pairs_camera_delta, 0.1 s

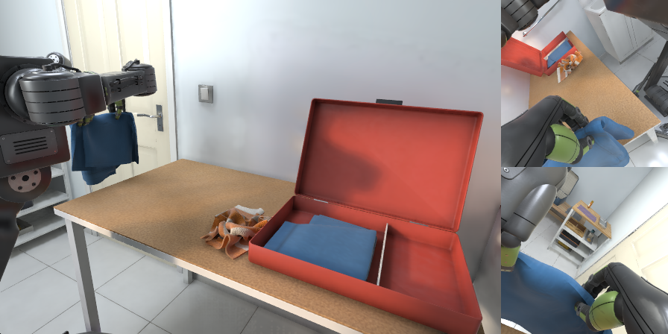R -562 -211 1227, -11 92 37, -84 -28 46, 3, tips 18 42 122, 21 61 126, 4 59 126, -13 54 122, -28 54 109. L -638 -167 1085, -11 93 36, -88 -26 40, 3, tips 17 -42 123, 22 -61 126, 4 -58 125, -13 -54 122, -28 -55 110. Base. Camera 501, 4 -94 -33

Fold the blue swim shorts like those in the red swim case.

R: position x=+0 y=+0 z=+0 rotation rx=+0.1 ry=+0.0 rz=+0.1 grip=-3 thumb thumb_x=+0 thumb_y=+23 thumb_z=-11 index index_x=-2 index_y=-19 index_z=-7 middle middle_x=+1 middle_y=-8 middle_z=-3 ring ring_x=+0 ring_y=-2 ring_z=-1 little little_x=+0 little_y=+0 little_z=+0 | L: position x=+1 y=+0 z=-1 rotation rx=+0.0 ry=+0.0 rz=+0.0 grip=-3 thumb thumb_x=+2 thumb_y=-24 thumb_z=-11 index index_x=-1 index_y=+18 index_z=-7 middle middle_x=+1 middle_y=+9 middle_z=-4 ring ring_x=+1 ring_y=+2 ring_z=+0 little little_x=+0 little_y=+0 little_z=+0
